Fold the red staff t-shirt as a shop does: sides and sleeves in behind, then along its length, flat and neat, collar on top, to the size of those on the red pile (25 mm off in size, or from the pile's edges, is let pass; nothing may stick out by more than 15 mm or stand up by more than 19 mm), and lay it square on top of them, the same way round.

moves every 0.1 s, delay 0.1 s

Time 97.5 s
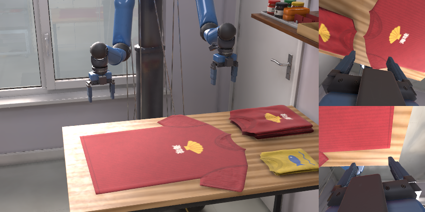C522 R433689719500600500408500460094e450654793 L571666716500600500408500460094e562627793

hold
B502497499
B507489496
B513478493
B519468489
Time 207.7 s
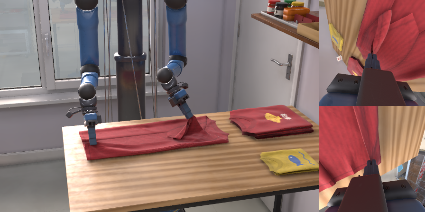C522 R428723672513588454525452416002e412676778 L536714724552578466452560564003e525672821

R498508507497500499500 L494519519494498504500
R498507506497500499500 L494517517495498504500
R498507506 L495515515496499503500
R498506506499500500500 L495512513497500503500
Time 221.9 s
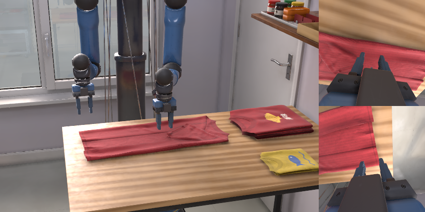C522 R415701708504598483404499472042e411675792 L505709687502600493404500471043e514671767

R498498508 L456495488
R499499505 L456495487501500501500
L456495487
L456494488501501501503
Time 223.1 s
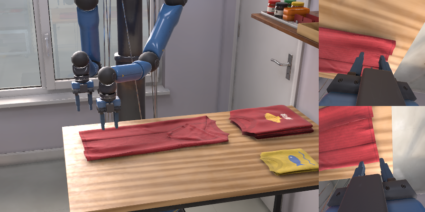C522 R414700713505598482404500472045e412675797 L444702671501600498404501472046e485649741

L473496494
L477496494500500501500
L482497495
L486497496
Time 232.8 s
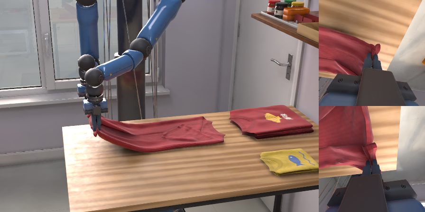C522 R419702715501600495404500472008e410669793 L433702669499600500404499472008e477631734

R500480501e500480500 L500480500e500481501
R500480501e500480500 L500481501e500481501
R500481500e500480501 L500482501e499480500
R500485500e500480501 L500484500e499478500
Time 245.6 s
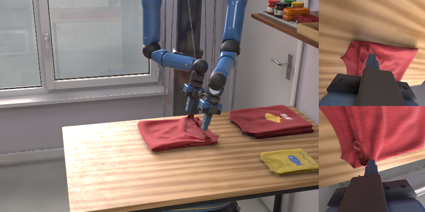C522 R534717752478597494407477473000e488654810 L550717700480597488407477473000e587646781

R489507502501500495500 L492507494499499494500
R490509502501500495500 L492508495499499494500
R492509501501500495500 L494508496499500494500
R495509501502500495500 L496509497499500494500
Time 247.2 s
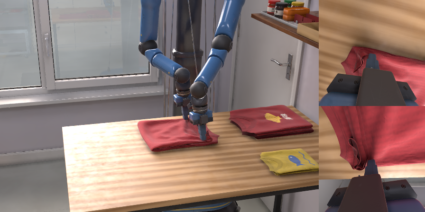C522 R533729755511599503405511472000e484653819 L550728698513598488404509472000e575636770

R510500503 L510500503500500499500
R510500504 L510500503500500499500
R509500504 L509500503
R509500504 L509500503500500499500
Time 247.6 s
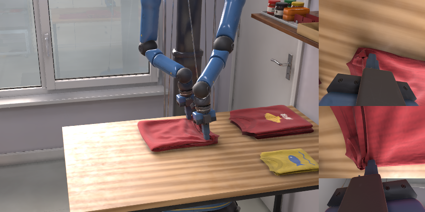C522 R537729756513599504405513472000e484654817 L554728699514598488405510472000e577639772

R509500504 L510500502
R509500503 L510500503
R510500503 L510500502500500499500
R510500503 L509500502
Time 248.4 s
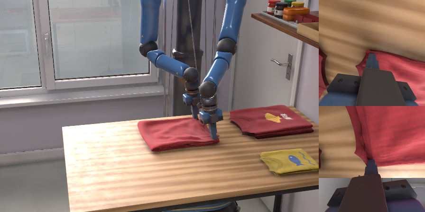C522 R546729759513599504405513472000e485654814 L563729701516598489405513472000e582642777

R508500503 L509500503
R509499503 L508499502
R509498503 L508498502500500499500
R509496503 L509496503
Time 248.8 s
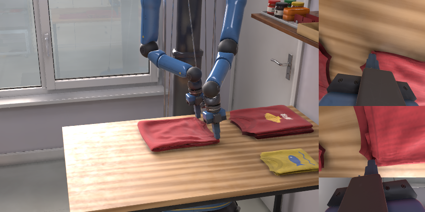C522 R549729761513599504405513472000e486654812 L567729702517598489405513472000e584644779

R509493503 L510494504
R508491502 L508491503
R505490502 L506490502
R503490501 L503491501500500501500
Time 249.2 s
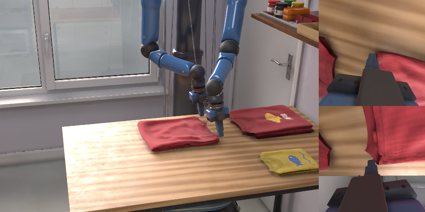C522 R553726762513599504405513472000e486654811 L571726703517598489405514472000e586646782

R501490500499500501500 L500490501499500502500
R500489499499500503500 L499489500499500502500
R499488498499500503500 L499489501500500503500
R499489498500500502500 L498489501499500503500
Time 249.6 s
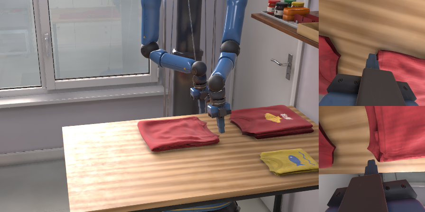C522 R554722762511599503405511472000e487654811 L571722704515598488405511472000e587647785

R498490498500500502500 L497490501499500502500
R498491497499500502500 L497491500
R498493498 L497493500500500501500
R498495499500500501500 L497495500
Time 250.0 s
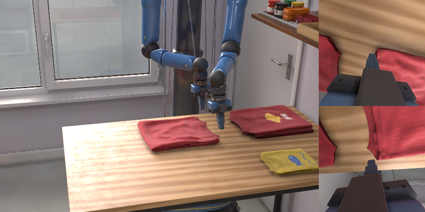C522 R553717761508600502404508472000e487654810 L570717704512598487404508472000e588648787

hold
R500499499 L499498500
L500499500
hold
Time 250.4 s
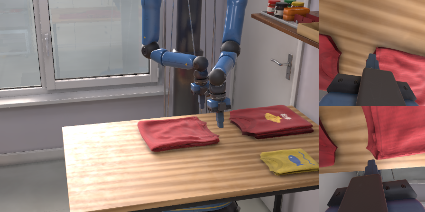C522 R553716760507600502404507472000e487654810 L569716704511599487404507472000e588648787

hold
hold
B499497501
B498492504
B497486507
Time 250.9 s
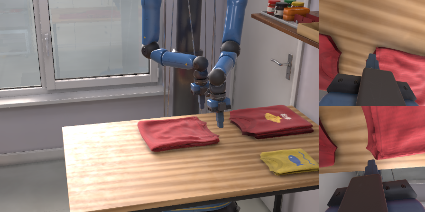C522 R552716760506600502404507472000e487654810 L569716704511599487404507472000e588648787

B496480509
B495474511
L498499500500500500500 B494469514
B493465516
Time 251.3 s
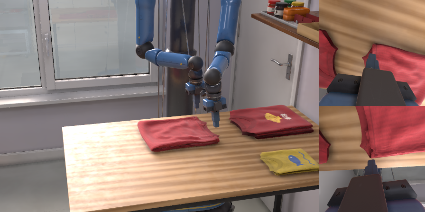C522 R545716761506600502405507469000e479654809 L563716706511599488405507469000e581648789

L499500500 B492461518
B492458520
B491455522
B490452522
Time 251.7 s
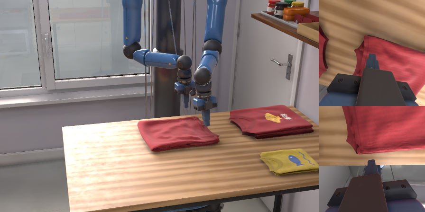C522 R531716763506600502407507463000e463654807 L553716708512599488407507463000e566648792

B490449523
B490448524
B490448525
B490448524
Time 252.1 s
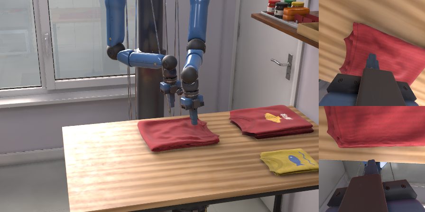C522 R513716764506600503410507457000e443654803 L538716711513599489410507457000e546648795

B490448524
B490449524
B491451523
B491453521
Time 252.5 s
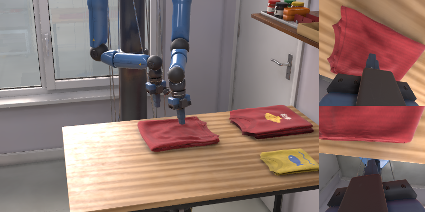C522 R495716763506600503414507450000e422654797 L524716712514599490414507450000e525648797

B491457520
B492461518
B493465517
B494469515
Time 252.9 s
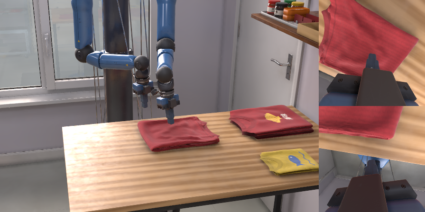C522 R479716761506600504417507445000e404654791 L512716713514599491417507445000e508648797

B495474512
B496479509
B496484507
B497490505
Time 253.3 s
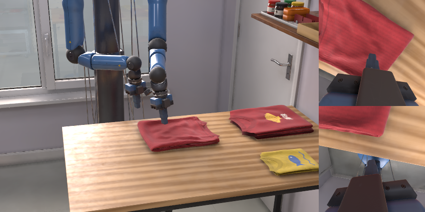C522 R471716760506600504419507442000e394654786 L505716712515599492419507442000e497648797

hold
hold
hold
hold
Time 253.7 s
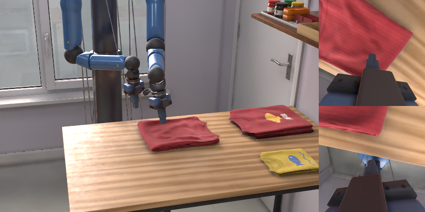C522 R470716760506600504419507442000e392654785 L504716713515599492419507442000e494648797

hold
hold
hold
hold
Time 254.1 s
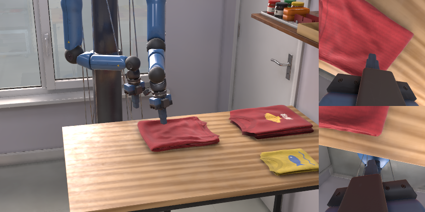C522 R470716760506600504419507442000e392654785 L505716713515599492419507442000e495648797

hold
hold
R498500499
R495500498500501500500 L500500500500501500500
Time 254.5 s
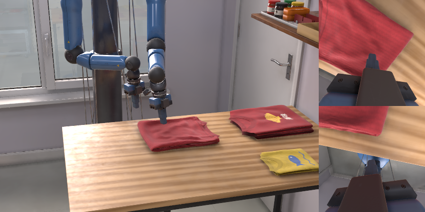C522 R470716760506600504419507442000e392654785 L505716713515599492419507442000e495648797

R491499496500502499500 L501499501500502500500
R488498494500503499500 L502499502501503500500
R484499492500503499500 L502499502501504499500
R481499489501504499510 L503499502501505499510
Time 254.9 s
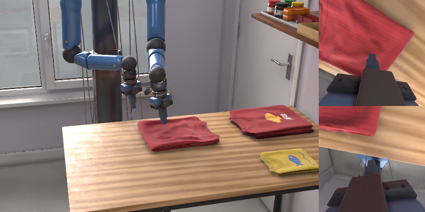C522 R465715758507600504417508444000e389654787 L505716713514599492417508445000e495648797

R478498485501505499506 L504499503501506499506
R475499482500506499507 L504499504501507499507
R475499480500507498500 L503499505501508500500
R476498479500507498500 L502499505501508500500
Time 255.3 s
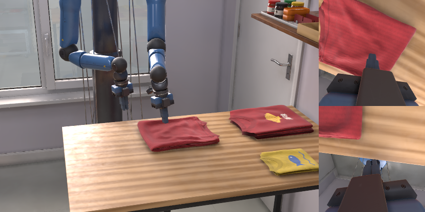C522 R455715751509599504413510451003e384653792 L507715714515599492412509453000e495649798

R479499478500507498500 L501499505501508499500
R483499477500507498504 L501500505501508499504
R486499477500505499500 L500500505502507499500
R489500476501503499503 L499500505502505499503
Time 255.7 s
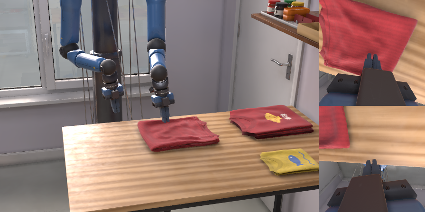C522 R446714741513599504409514461006e384652797 L507715717515599492407511465006e495650801

R491500473501503498500 L498500505501503499500
R492500470500502498503 L497500506501501499503
R494500468500501499500 L497500507501501499500
R496500467501502499500 L496500507501502499500
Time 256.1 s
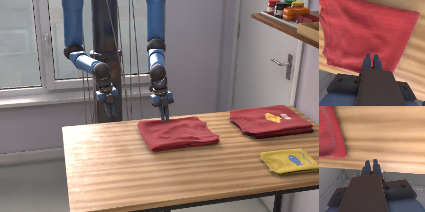C522 R442715729516599505408517464011e390653795 L506715719516598493406513469011e495650803

R499499466501502498500 L496500508
R502499467500501498505 L496500508501501499505
R505500469500501499500 L495500508501501499500
R507500472501502499504 L495499508501501499504
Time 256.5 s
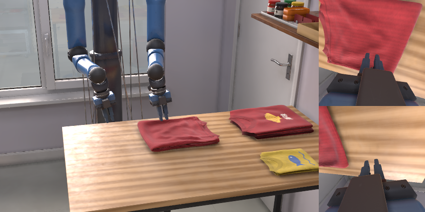C522 R442715714519598506408520466016e396655785 L505715723517598494405515471016e494651806

R511500473501502499500 L494500509501500499500
R515500474500501499505 L492501510501500499505
R519501474500501498500 L491501510501500499500
R521502475500502498504 L490500510501500498504
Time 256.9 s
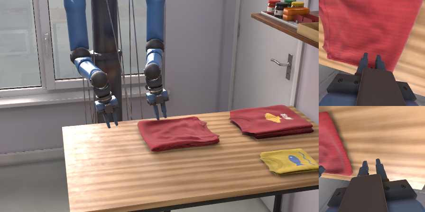C522 R447715702521598507408522469025e402654773 L502715727519598495405517472025e493652809

R523502477500502499500 L489501510
R524502479501501499504 L489502509501500499504
R524502482501501499500 L488501507501500499500
R523502485500502499500 L488501506501500499500
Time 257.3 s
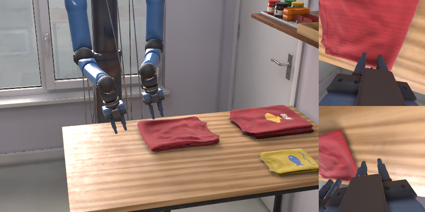C522 R458716692523597507407524471033e408651760 L497716731521598496406519472033e492653812

R521503489500501498500 L488502505501500499500
R520503492 L488503503501500499500
R521503494500501499500 L487503502501500499500
R522503495500501499500 L486503501501500499500
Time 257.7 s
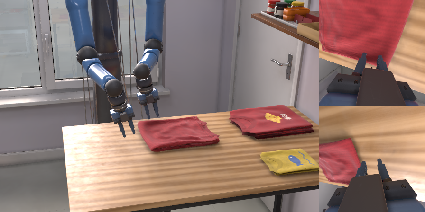C522 R467718687525597508408526472033e414647752 L491717733523597498406521473033e491653813

R522504497500500499500 L484504500500500498500
R523504498500500499500 L483505499
R523504499500500499500 L483506498500500499500
R521504500500500499500 L484505498
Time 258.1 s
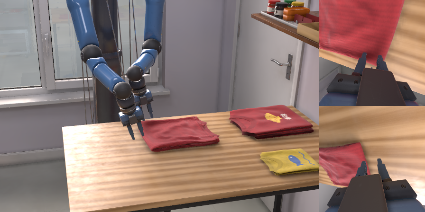C522 R477720686526596508408527473033e420644747 L484719733525597498407524473033e489652811

R519504501 L485505498501500499500
R517503503500500499500 L487504498
R513502503 L490503497
R510501502 L492503498500500500500
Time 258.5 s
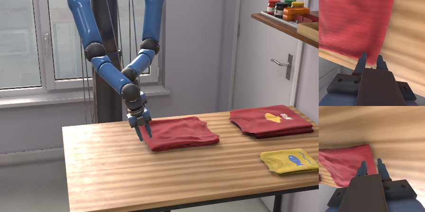C522 R485721686527596508408528473033e425641744 L479721732527596499407525473033e487651808

R506501502 L494502499
R504501502 L497501499
hold
hold
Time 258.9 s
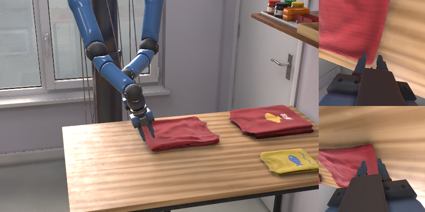C522 R488722687527596508408529473033e427639743 L476722731527596499407526473033e486651806

hold
hold
hold
R499500499
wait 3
R500502500 L499502500
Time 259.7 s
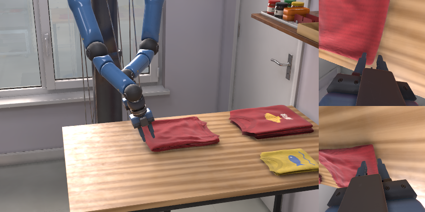C522 R488722687528596508408529473033e427639743 L476722731527596499407525473033e486651806

R500504501 L499504500500500499500
R500506501501500499500 L500506500501500497500
R500508501 L500508501501500496500
R500510500 L500510501
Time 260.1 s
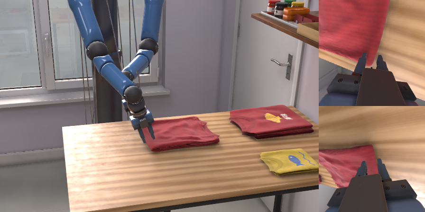C522 R488724687528596508408529473033e427639742 L476724731529596499408528473033e485650805

R500510500 L499510500
R500509500 L499509499
R500508501 L499509500
R500508501 L500508501
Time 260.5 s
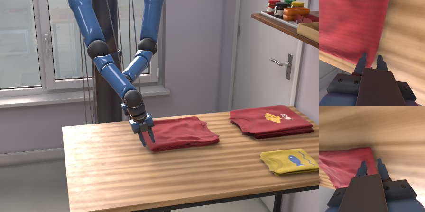C522 R488729687528595509408530473033e429637739 L476729731531595500408530473033e484650803

R501507500 L500506500
R500505500 L499505500
R500504501 L499505500
R501502500 L500502500
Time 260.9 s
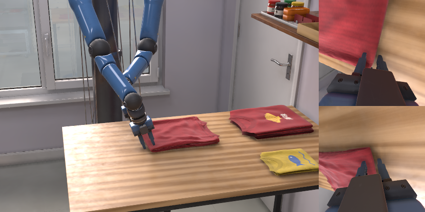C522 R488732687528595509408530473033e431634737 L476732731531595500408530473033e483649802

R502501500 L502500500
R502500501 L503500501
R503500502 L503500502
R504500502 L504500502
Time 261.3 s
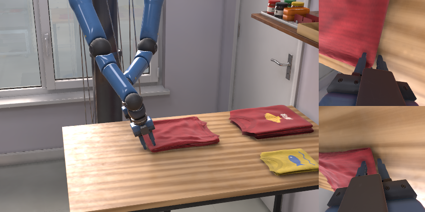C522 R489732687528595509408530473033e432633736 L476732731531595500408530473033e484649802

R505500501 L505500501
R505500501 L505500501
R504499501 L504500502
R502499501
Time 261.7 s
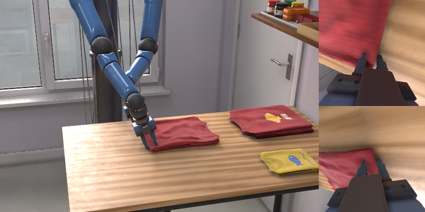C522 R491732688528595509408530473033e434631735 L478732732531595500408529473033e484650803

L501500501
hold
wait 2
R500500500500500500495 L500500500500500500495
hold
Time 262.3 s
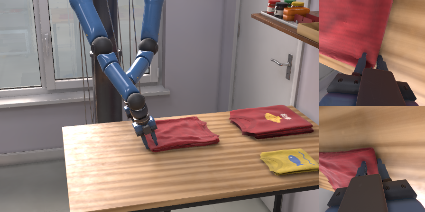C522 R491732688528595509408530473033e434632735 L479732732531595500408530473033e485650804

hold
hold
hold
hold
R501500501500500500496 L501499500500500500496
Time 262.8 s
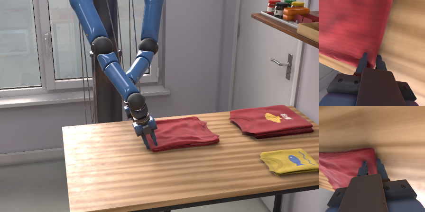C522 R491732688528595509408530473028e434631735 L479732732531595500408530473028e485650804

R502500501 L502499501
R502499501500500500496 L502500501500500500496
R502499501 L502499501
R503500501500500500496 L503499501500500500496
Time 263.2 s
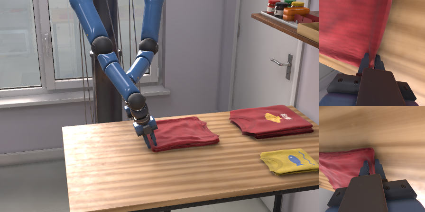C522 R492732688528595509408530473020e434631735 L479732732531595500408530473021e485650804

R503499501 L503500501
R503499501500500500495 L503500501500500500495
R503499501 L503499501
R503499501500500500496 L504499501500500500496
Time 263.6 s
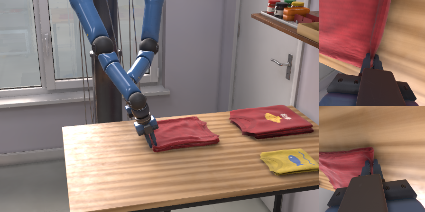C522 R493732688528595509408530473012e435631735 L480732732531595500408529473013e486650805

R503499501 L504500501
R503500501500500500495 L503500502500500500495
R503500501500500500495 L503500501500500500495
hold
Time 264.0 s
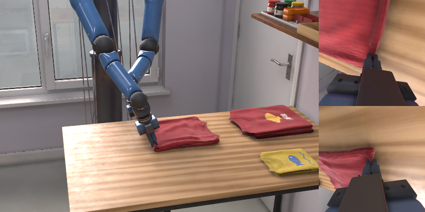C522 R494731689529595508408530473007e436630735 L481731733531595499408529473007e486651806

R501503502 L502502501
hold
hold
hold
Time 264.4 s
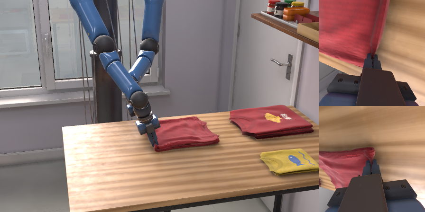C522 R495731689529595508408530473007e436630735 L482731733531595499408529473007e486651806

hold
R500502501
R500501501 L501501501
R500500501 L501500501
R500499502501500499500 L502498501501500500500
R501497502 L502496501
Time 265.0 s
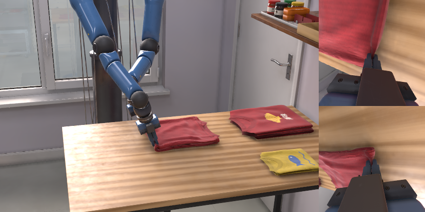C522 R495730689529595508408530473007e436631736 L482730733531595499408529473007e487651806

R501495501501500499500 L502494501
R502492501 L502492500500500499500
R502490501500500498500 L502491500
R503489501500500497500 L503489502501501499500
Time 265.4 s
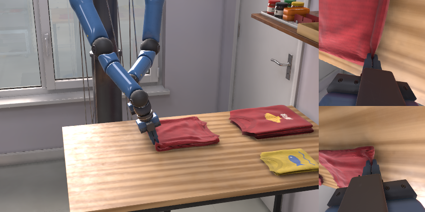C522 R496728689530595510409532473007e434633738 L483728733531595500408530473007e487651807

R504488501501501497500 L504487502
R505486502501500497500 L504487501501501499500
R505485502501500497500 L505486501501501498500
R507484502502501496500 L507484502501501497500
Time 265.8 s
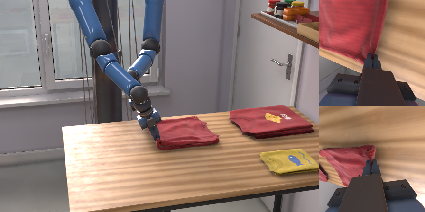C522 R497723690534594510410535474007e431637741 L485723734532595500408531475007e488652809

R508484502502501495500 L509483503501502496500
R509483502501500494500 L510483502501503495500
R510483503502500494500 L510483502501502495500
R511483503502501494500 L510484503501502496500
